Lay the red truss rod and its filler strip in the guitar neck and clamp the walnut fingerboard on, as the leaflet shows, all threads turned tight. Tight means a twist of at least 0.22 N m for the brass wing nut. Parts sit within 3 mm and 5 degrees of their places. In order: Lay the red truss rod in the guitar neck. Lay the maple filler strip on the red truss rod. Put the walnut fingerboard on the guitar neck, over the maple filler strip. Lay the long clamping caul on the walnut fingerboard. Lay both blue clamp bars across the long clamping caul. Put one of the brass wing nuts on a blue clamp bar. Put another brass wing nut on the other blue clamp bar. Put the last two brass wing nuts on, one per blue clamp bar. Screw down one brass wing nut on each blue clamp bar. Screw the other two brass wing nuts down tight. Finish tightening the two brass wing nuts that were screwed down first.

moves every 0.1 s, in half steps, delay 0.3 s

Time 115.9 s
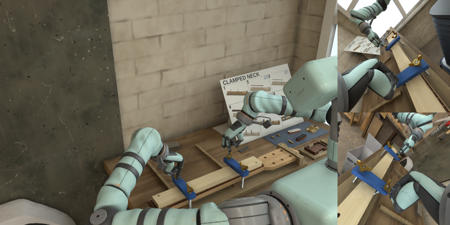C527 R551667486500600501405500469000t518537568i514543605m505537563e644633485 L495667453500600500421500438000t518463568i514455606m505463563e457637372

R472498480i500499500 L521498528
R468498493i500500501 L530498517i499497501
R469498507 L535498504
R477498519 L534496490
R488498528i500502500 L528496475
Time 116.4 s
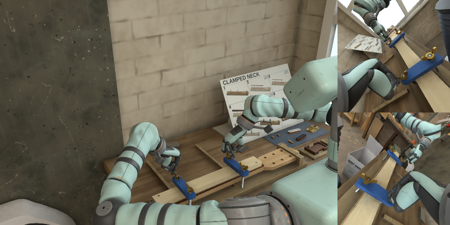C527 R546667478500600500405500469000t518537568i516532601m505537563e639633485 L496667461500600500421500438000t518463568i515464603m505463563e459638380

R500496532i499503500 L516498466i499497501
R512496533i499503501 L505498463i499497501
R526498526i499502501 L492498466i499497501
R535498515i499501501 L478498474
R536498502i500498499 L472498484i500502499
